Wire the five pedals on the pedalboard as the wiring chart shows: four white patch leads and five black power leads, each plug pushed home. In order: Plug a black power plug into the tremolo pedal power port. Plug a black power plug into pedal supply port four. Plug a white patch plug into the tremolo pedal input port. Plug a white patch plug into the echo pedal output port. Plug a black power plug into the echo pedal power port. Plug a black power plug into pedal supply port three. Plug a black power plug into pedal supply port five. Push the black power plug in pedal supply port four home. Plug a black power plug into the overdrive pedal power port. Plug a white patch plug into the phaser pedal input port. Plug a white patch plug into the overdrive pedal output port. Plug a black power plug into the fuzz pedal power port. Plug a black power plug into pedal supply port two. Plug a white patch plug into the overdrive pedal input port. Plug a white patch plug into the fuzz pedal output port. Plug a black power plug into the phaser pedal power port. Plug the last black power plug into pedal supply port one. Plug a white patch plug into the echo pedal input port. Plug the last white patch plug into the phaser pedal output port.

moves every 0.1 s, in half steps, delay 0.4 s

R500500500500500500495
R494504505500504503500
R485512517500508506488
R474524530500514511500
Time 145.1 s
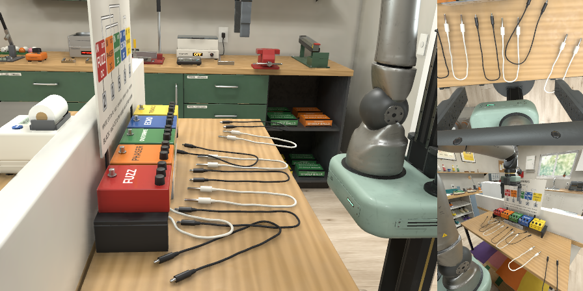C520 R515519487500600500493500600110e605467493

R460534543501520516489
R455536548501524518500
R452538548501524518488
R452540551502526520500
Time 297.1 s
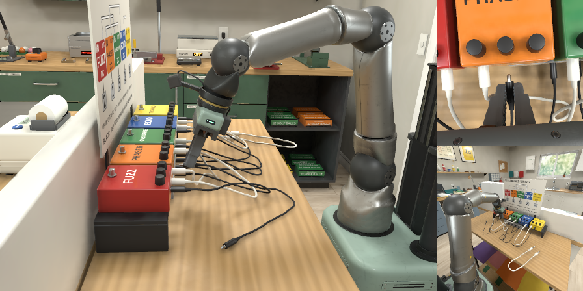C520 R489581437466594497492500600009e588513480

R479500501
R482500501
hold
R493498501
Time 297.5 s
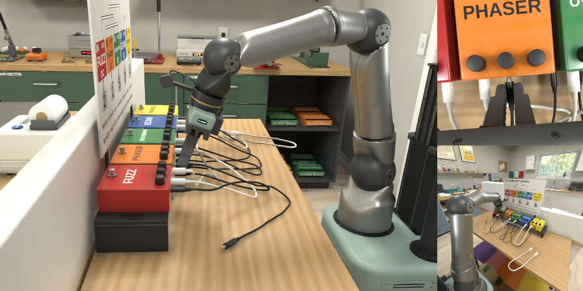C520 R485581437467594497493500600009e585514477

R499498501
R501498501
hold
hold
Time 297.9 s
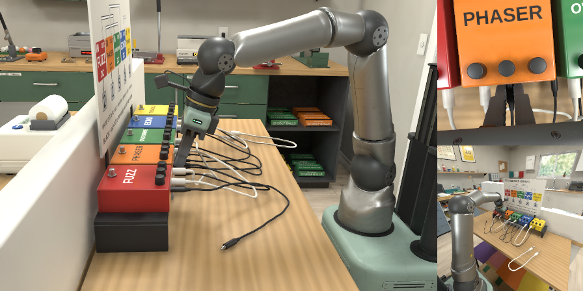C520 R483581437468595498493500600009e583515476

hold
R500498503500500500514
R500498503500500500509
R500500500
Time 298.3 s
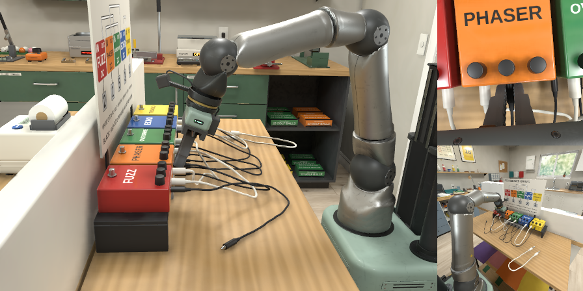C520 R483581437466594497493500600009e584514477

hold
R503492497
R509474495500498500500
R522462482500490500500
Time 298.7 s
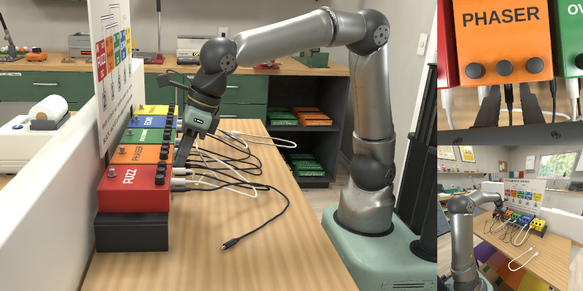C520 R483581437466594497493500600018e584514477

R535462461500480500500
R544472445500472500500
R547484436500468500500
R547496434500466500504
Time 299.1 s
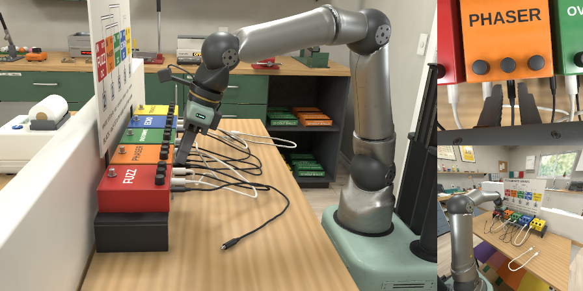C520 R485577436466594497491500600018e585514477

R546500432500466500500
R546500432500466500500
R546500432500466500500
R544506433500466500500
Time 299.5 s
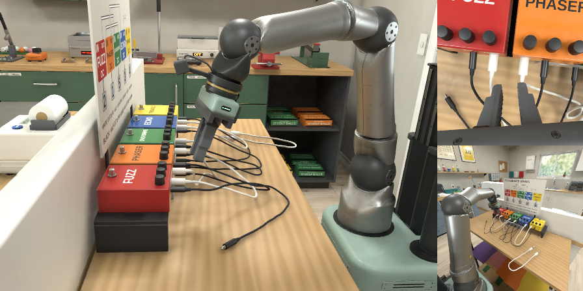C520 R494572424467594489470500595018e589513479

R544514433500466500500
R536532442499472499503
R523558454499482499500
R508568471500490500496
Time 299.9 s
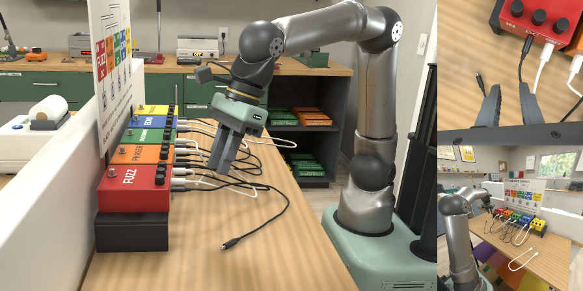C520 R505572409471594482446500584022e591513477

R502554484500494500500
R499532496
hold
hold
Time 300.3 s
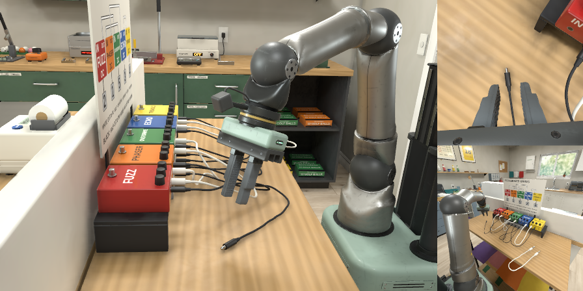C520 R511582397475594477431500573025e590514474

hold
hold
hold
hold
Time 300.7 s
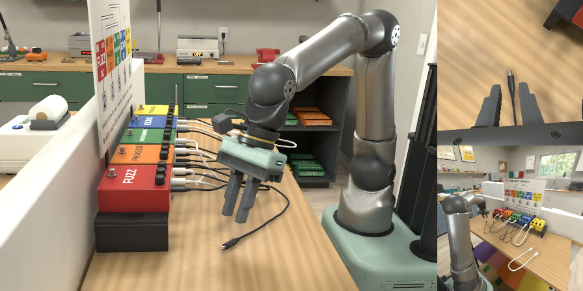C520 R511588396476594476430500571021e588514472

R497514500
R496530498
R496544496500498500500
R496550496
R494542497
R499528499
